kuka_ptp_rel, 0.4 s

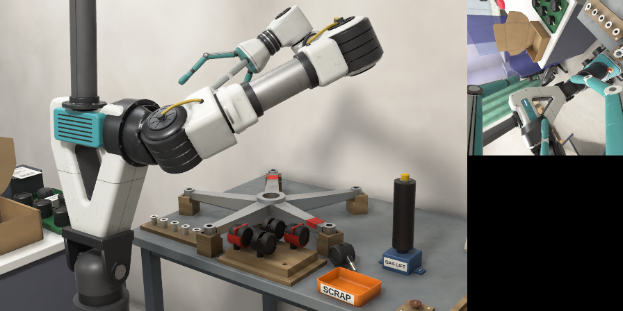R joints 130 42 -120 101 -10 88 -55, 343 -21 413, -67 49 -55, -10 -80 -59, 116, tips 0 -64 200, 55 32 200, -56 32 200. Torso joints 278. Base. Camera -867 -1061 727, 76 59 -28, 60 -80 -4

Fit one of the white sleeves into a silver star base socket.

PTP_REL {A1 8.22, A2 -0.41, A3 -1.54, A4 4.57, A5 -8.90, A6 -8.56, A7 6.72}
GRIP(85.5)
SET_thumb({thumb_x 0.0, thumb_y 14.7, thumb_z -1.0})
SET_index({index_x -16.8, index_y -9.7, index_z -1.0})
SET_middle({middle_x 16.5, middle_y -9.1, middle_z -1.1})
SET_torso({t1 -1.3})
